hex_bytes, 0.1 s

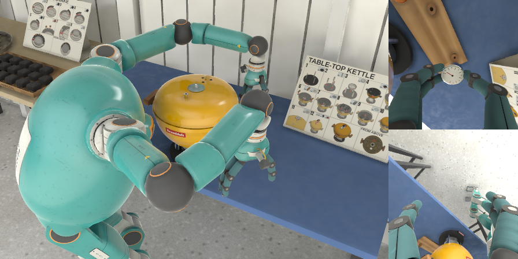R 135 734 817, -1 100 0, -93 -1 -36, 122, tips 0 -70 146, 12 69 146, -12 69 147. L 225 842 1391, 1 100 -1, 86 0 50, 34, tips 0 26 145, 12 -24 146, -12 -26 147. Base. Camera 987, 0 57 82, 100 1 0

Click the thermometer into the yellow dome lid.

8008008008008008000838008008008008008008008008007F67D06C0800800800D928007F380080080080080080D800800800800
